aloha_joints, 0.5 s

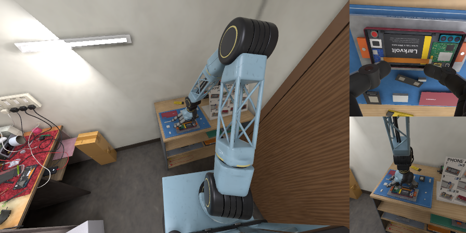R joints 13 34 14 123 -25 16 -76, 636 -2 57, 16 2 -99, -14 99 0, 53, tips 0 -40 164, 30 122 160, 0 37 165, -30 124 157. Torso joints 522. Camera 18 193 851, 65 -9 -75, -13 -99 0
[0.228, 0.595, 0.251, 2.154, -0.431, 0.273, -1.331, 0.35, 0.000, -0.040, 0.164, 0.030, 0.122, 0.160, 0.000, 0.037, 0.165, -0.030, 0.124, 0.157, 0.522]

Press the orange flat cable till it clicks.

[0.252, 0.639, 0.287, 2.088, -0.409, 0.395, -1.360, 0.31, 0.000, -0.036, 0.158, 0.030, 0.125, 0.157, 0.000, 0.034, 0.160, -0.030, 0.125, 0.157, 0.522]
